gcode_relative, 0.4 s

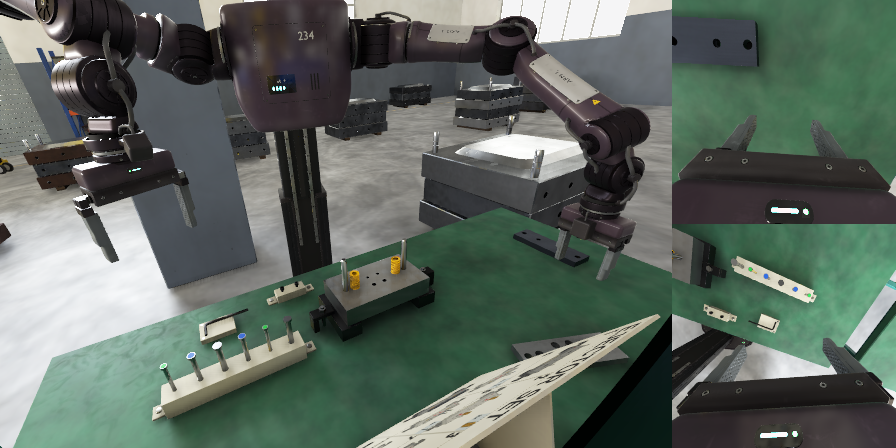R 464 -279 273, 0 0 -100, 64 -77 0, 110. L 503 535 64, 0 0 -100, 99 16 0, 78. Base. Camera 934 -82 481, -88 17 -45, 22 97 -7

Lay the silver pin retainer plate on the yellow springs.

T1 G91 G1 X0.1 Y-0.8 Z-0.3
T2 G91 G1 X0.3 Y-0.3 Z0.0
M100 (base) 5.9 1.0 -12.2
